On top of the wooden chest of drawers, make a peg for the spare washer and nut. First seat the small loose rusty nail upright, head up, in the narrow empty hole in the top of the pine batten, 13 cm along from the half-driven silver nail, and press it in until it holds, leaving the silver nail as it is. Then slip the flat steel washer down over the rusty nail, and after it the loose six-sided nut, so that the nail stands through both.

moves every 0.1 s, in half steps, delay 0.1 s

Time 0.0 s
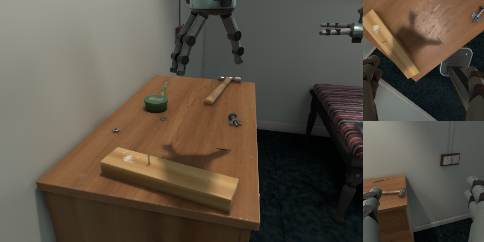C526 R639536525411507544545499590126t500425646i512574647m488574647e731528430 L512534381500600500585500552126t500575645i512426647m488426647e534459306

R502498498 L504498496
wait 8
Lt500499500i500501500m500501500
L502500500502494498500t500491500i500509500m500509500
L502504502506488494500t500488500i500512500m500512500e500508500
L502510504508482488500t500489500i500511500m500511500e502504498
L502516504508478486500t500491500i500511500m500511500e502506496
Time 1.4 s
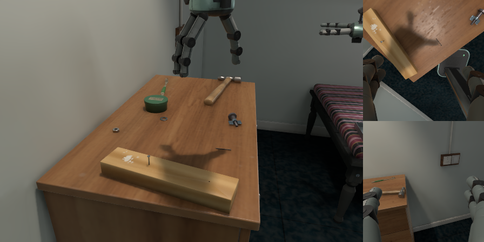C526 R639536525411507544545499590126t500425646i512574647m488574647e731528430 L513534382503600502583497556117t500568646i512434647m488434647e535460306

L504520506510474484500t500493500i500511500m500511500e504508496
L504520506513472482500t500494500i500511500m500511500e502504498
L506522506513470482500t500494500i500511500m500511500e502504498
L506522506513470482500t500494499i500511497m500511497e500508500
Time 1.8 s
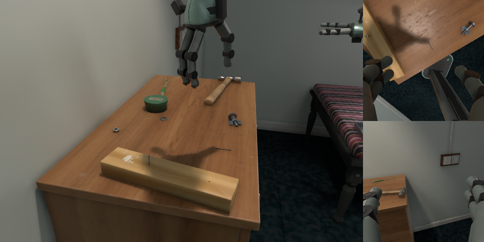C526 R639536525411507544545499590126t500425646i512574647m488574647e731528430 L513539384514598511570483570094t500558646i512447647m488447647e535461306

L504522506513468482500t500493499i500511493m500511493e500508500
L502520506513468482500t500492500i500512488m500512488e500506498
L504520506511470482500t500491498i500513486m500513486e504506494
L506522506511470482500t500491495i500511490m500511490e504506494
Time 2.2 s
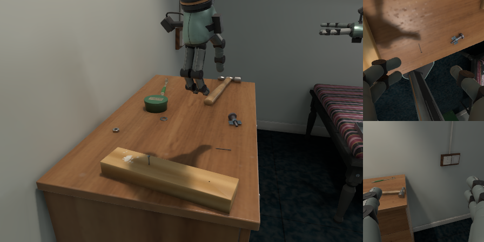C526 R639536525411507544545499590126t500425646i512574647m488574647e731528430 L513544386523594524548468581072t500550645i512461641m488461641e535462305

L504522506513468482500t500491492i500511495m500511495
L504522504512468484500t500490488i500503498m500503498
L506522504510470484500t500489488i500505499m500505499
L506522504510468486500t500490492
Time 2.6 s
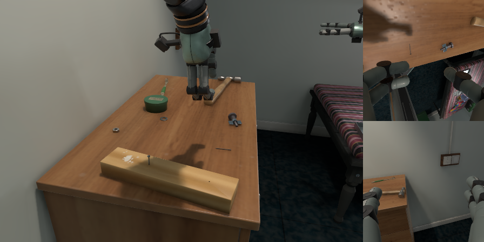C526 R639536525411507544545499590126t500425646i512574647m488574647e731529430 L514549388528588538523455587047t500538638i512473631m488473631e535462305

L506522504510468486500t500493496
L508522504510468486500t500494499i500501500m500501500
L510522504510466484500t500501503i500504499m500504499
L510524502510466486500t500497500i500500501m500500501
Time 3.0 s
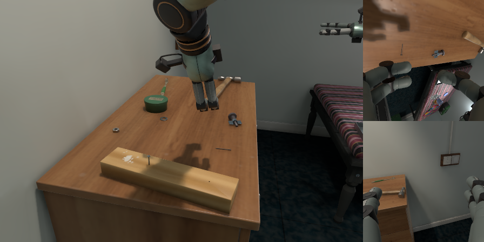C526 R639536525411507544545499590126t500425646i512574647m488574647e731529430 L514555390526582551497448585034t500528629i512476630m488476630e536464304

L510522502510466488500
L512520502510466486500
L512518502508468486500i500499500m500499500
L512518502508468488500
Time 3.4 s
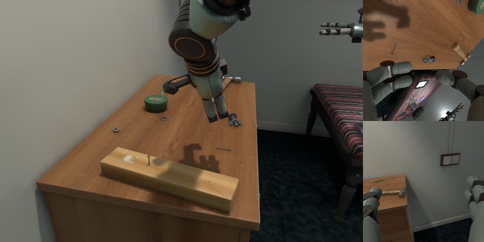C526 R639536525411507544545499590126t500425646i512574647m488574647e731529430 L516560391520575563469443576032t500525630i512476631m488476631e538466302

L512516500508466488500
L510516498508466488500
L510516498508466488500
L510514498508466488500
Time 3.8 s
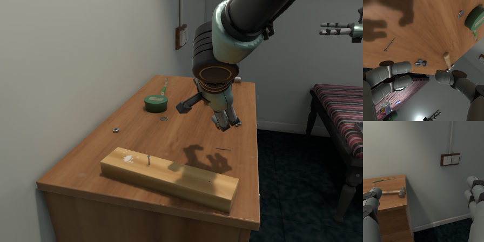C526 R639536525411507544545499590126t500425646i512574647m488574647e731529430 L517564392509569572446443562031t500525629i512476631m488476631e541470298

L510512496506466488500
L508510496506466486500
L508510496506466486500
L508510494504466488500
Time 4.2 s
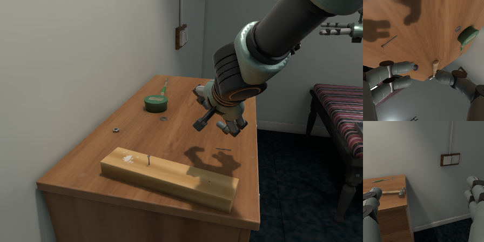C526 R639536525411507544545499590126t500425646i512574647m488574647e731529430 L518567392498565576429446545031t500525629i512476631m488476631e545475294

L510508494504466488500
L508508494504466488500
L508506494504466486500
L510506494502466486500
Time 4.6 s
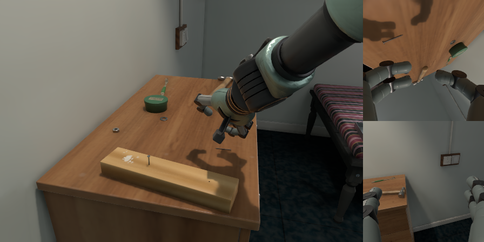C526 R639536525411507544545499590126t500425646i512574647m488574647e731529430 L519570391483563576414453519031t500525629i512476631m488476631e550481291

L510508492502466486500
L510508492502466486500
L510506494500466484500
L512504496500466484500
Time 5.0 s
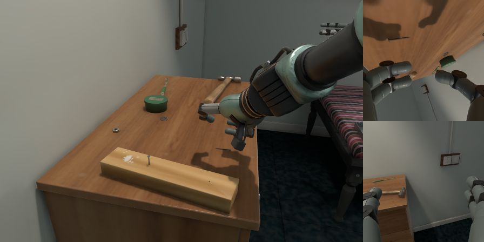C526 R639536525411507544545499590126t500425646i512574647m488574647e731529430 L521572390472564572408462498031t500525629i512476631m488476631e555486288

L512504496498468484500
L512506496498468484500
L512506498497468482500
L512506498497468482500
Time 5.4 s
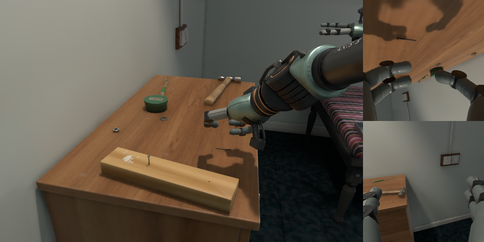C526 R639536525411507544545499590126t500425646i512574647m488574647e731529430 L523574389462568562408475471031t500525629i512476631m488476631e561492287

L512506500495470482500
L512506500495470480500
L512506500493470478500
L510508500493470478500
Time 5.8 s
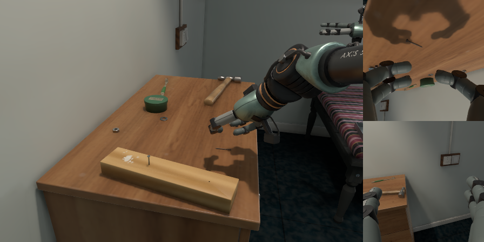C526 R639536525411507544545499590126t500425646i512574647m488574647e731529430 L525576389459576550414487451031t500525629i512476631m488476631e566500288

L508508500493472478500
L508508500491472478500
L508508500489472478500
L508508500491472478500
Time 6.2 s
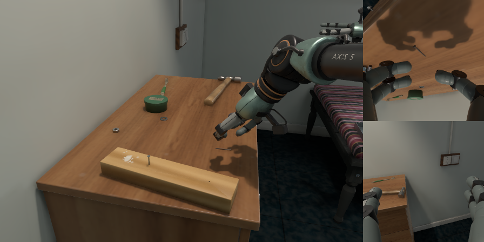C526 R639536525411507544545499590126t500425646i512574647m488574647e731529430 L527579389464586537426497433031t500525629i512476631m488476631e570508293

L508508502491472478500
L506508502489472478500
L506508500489472478500
L508508500489472476500
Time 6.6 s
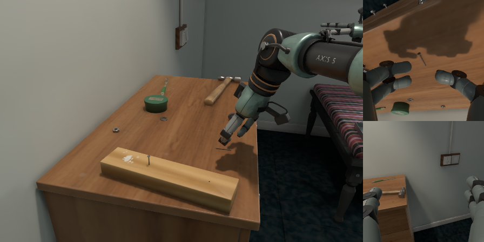C526 R639536525411507544545499590126t500425646i512574647m488574647e731529430 L528581389471592525439503421031t500525629i512476631m488476631e571516301

L508506500489474478500
L508506502489474480500
L506506502489474480500
L506506502489478482500
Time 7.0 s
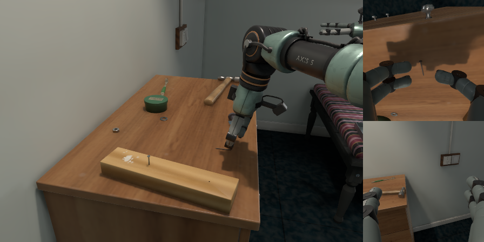C526 R639536525411507544545499590126t500425646i512574647m488574647e731529430 L530583390486598511460504408031t500525629i512476631m488476631e571521310

L504502500492486490500
hold
hold
hold
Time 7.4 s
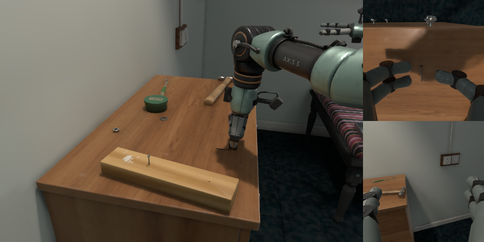C526 R639536525411507544545499590126t500425646i512574647m488574647e731529430 L531584390494600504471502404031t500525629i512476631m488476631e570523316

R502498498
L502498498
L502496496
hold
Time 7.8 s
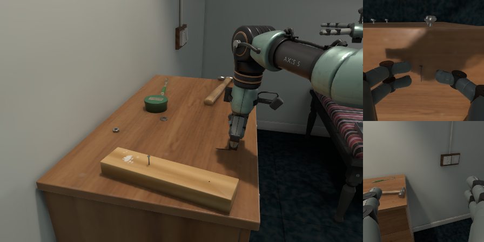C526 R639536525411507544545499590126t500425646i512574647m488574647e731529430 L531584390494600504471502404031t500525629i512476631m488476631e570523316

hold
hold
L504490500498498498500
L506484502496494494500
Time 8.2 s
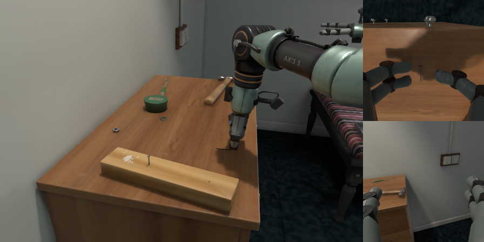C526 R639536525411507544545499590126t500425646i512574647m488574647e731529430 L531584389494600504471502404031t500525629i512476631m488476631e570523315

L506496504496490492500
L504512502496490492500
L500518500496492494500
L498516500
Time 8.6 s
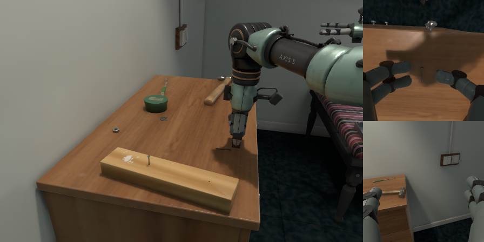C526 R639536525411507544545499590126t500425646i512574647m488574647e731529430 L532583390498600502476501403031t500525629i512476631m488476631e570524319

L498510498
hold
hold
hold
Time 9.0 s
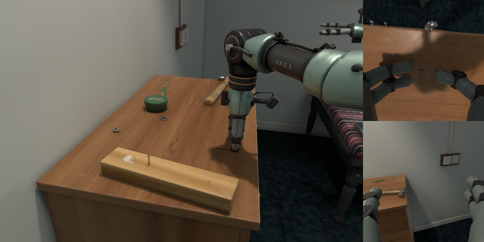C526 R639536525411507544545499590126t500425646i512574647m488574647e731529430 L532586390500600500478500402031t500525629i512476631m488476631e570525320

L498500500t500495500i500505500m500505500
L496502502
L494502504500502500500i500505500m500505500
L492502504t500497500i500505500m500505500
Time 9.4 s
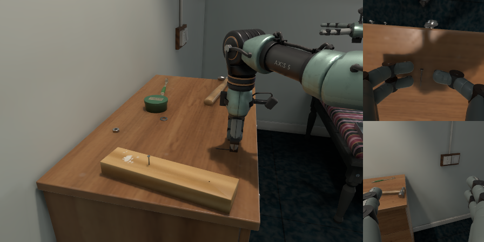C526 R639536525411507544545499590126t500425646i512574647m488574647e731529430 L531587391500600500478500402025t500522629i512479631m488479631e570525321

L492502504500502500500i500505500m500505500
L494504502t500498500
L496506500t500497500
L496508500t500499499i500502499m500502499
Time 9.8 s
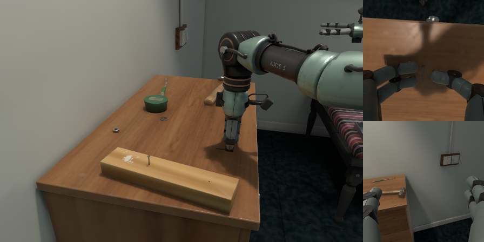C526 R639536525411507544545499590126t500425646i512574647m488574647e731529430 L529588392500600500477500403017t500519630i512484631m488484631e570525323

L496508500t500499500i500501500m500501500
L496508500t500499499i500502499m500502499
L494508500t500499500i500499500m500499500
L496506500t500499500i500499500m500499500
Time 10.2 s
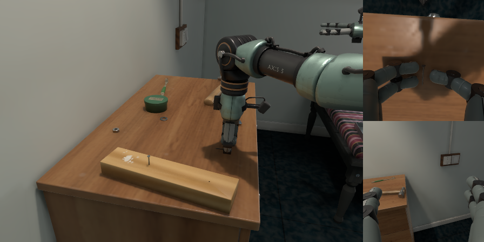C526 R639536525411507544545499590126t500425646i512574647m488574647e731529430 L528590392500600500477500403014t500517629i512486630m488486630e570525324

L496504500
L496504498
L498504498
L498502500
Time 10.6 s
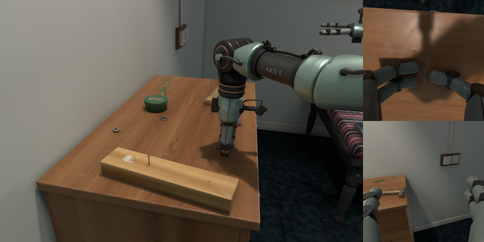C526 R639536525411507544545499590126t500425646i512574647m488574647e731529430 L527591392500600500477500403014t500516629i512485630m488485630e570526325

L498502500
L498504500
L502498498
hold
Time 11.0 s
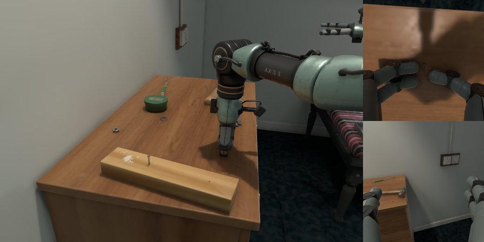C526 R640536525411507544545499590126t500425646i512574647m488574647e731529430 L526592392500600500477500403014t500516629i512485630m488485630e570526326

hold
hold
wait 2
L502500496t500499500i500501500m500501500
Lt500495500i500505500m500505500
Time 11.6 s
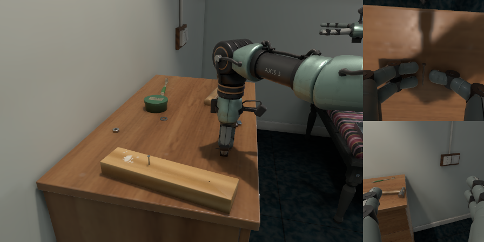C526 R639536525411507544545499590126t500425646i512574647m488574647e731529430 L526592392500600500477500403014t500516629i512485630m488485630e570526326

hold
hold
Lt500497500i500505500m500504500
Lt500497500m500504500
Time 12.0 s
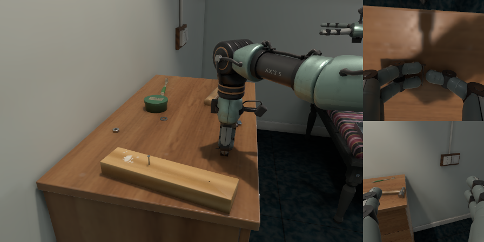C526 R639536525411507544545499590126t500425646i512574647m488574647e731529430 L527592392500600500477500403005t500512629i512489630m488489630e570526326

Li500504501m500504501
Lt500497501i500504501m500504501
Lt500496500m500504500
Lt500498500i500501500m500501500
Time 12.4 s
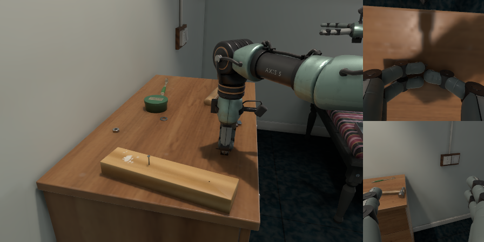C526 R639536525411507544545499590126t500425646i512574647m488574647e731529430 L527592392500600500477500403000t500509629i512494631m488494631e570526326

Lt500499499i500501499m500501499
L502494498t500499498i500502498m500502498
L502484498500502502500
L500474498t500497498i500503498m500503498
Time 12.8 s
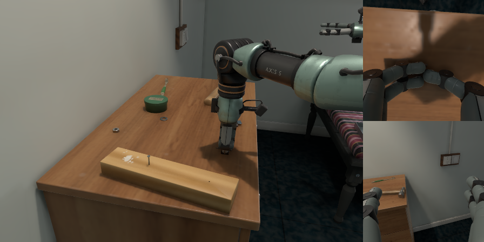C526 R639536525411507544545499590126t500425646i512574647m488574647e731529430 L527591392500600500477500403000t500508629i512494630m488494630e570526325

L500472496500504502500i500503499m500503499
L498476492496510502500
L496480486494516504500
L494482484492520508500
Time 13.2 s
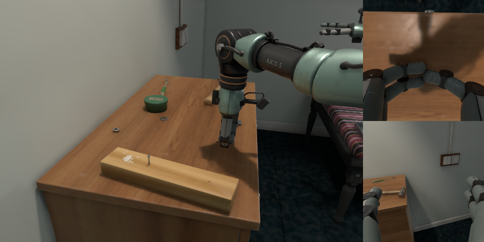C526 R639536525411507544545499590126t500425646i512574647m488574647e731529430 L526586391498600498471498404000t500508629i512495631m488494630e568524324

L495484482488524510500
L497484480488528512500
L495482476486530512500
L493482474484530512500
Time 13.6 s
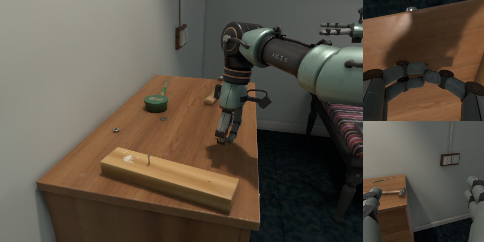C526 R639536525411507544545499590126t500425646i512574647m488574647e731529430 L525583387489599491454487412000t500508629i512495631m488494630e569524322

L493484476484532514500
L491484474484532516500
L491484474484530516500
L493486474484528516500
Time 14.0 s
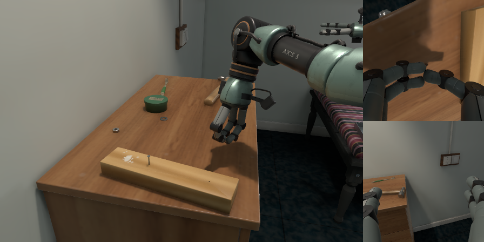C526 R639536525411507544545499590126t500425646i512574647m488574647e731529430 L522579381476595483437471428000t500508629i512495631m488494631e571525320

L493488474484528516500
L491488474484530516500
L491488474483528518500
L491488474481528517500
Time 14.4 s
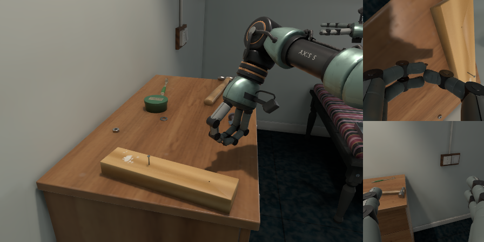C526 R639536525411507544545499590126t500425646i512574647m488574647e731529430 L520577376461589478427455448000t500508629i512495631m488494630e575525316

L493490474481528517500
L493490474481528517500
L493490474482526515500
L493490476480526515500
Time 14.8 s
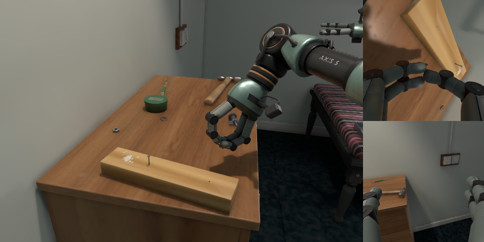C526 R639536525411507544545499590126t500425646i512574647m488574647e731529430 L517574370445580476425440471000t500508629i512495631m488494630e580526312

L493492476478526515500
L493490476478526515500
L495490478480526515500
L495492478478526515500
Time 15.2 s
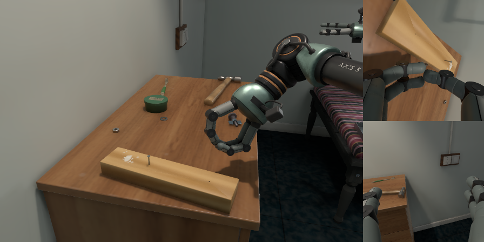C526 R639536525411507544545499590126t500425646i512574647m488574647e731529430 L515573366434571475428430493000t500508629i512495631m488494630e585525307

L495492478476524515500
L497490480476522513500
L497492480476524513500
L497492482476524513500
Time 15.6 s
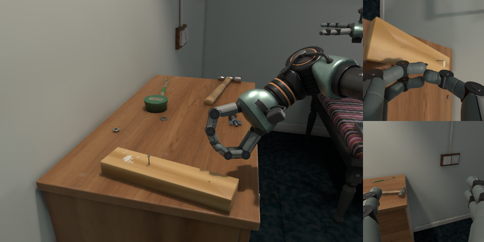C526 R639536525411507544545499590126t500425646i512574647m488574647e731529430 L514570361421557478439424523000t500508629i512495631m488494630e590524302

L499494482476522515500
L501494482476522515500
L501496482474524513500
L498496484476522513500
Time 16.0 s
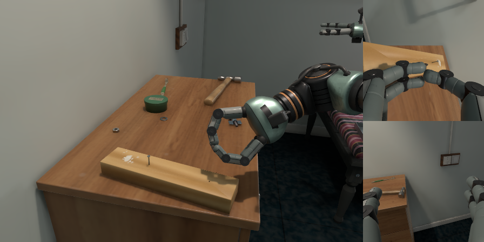C526 R639536525411507544545499590126t500425646i512574647m488574647e731529430 L513569357412545482453426547000t500508629i512495631m488494630e595522298

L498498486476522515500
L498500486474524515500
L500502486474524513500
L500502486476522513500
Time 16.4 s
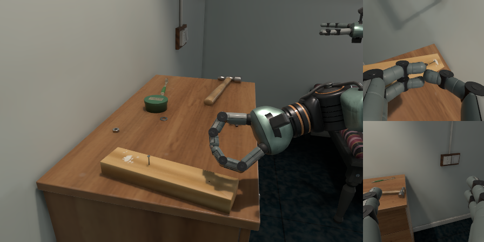C526 R639536525411507544545499590126t500425646i512574647m488574647e731529430 L512569355406534489468432566000t500508629i512495631m488494630e598520294

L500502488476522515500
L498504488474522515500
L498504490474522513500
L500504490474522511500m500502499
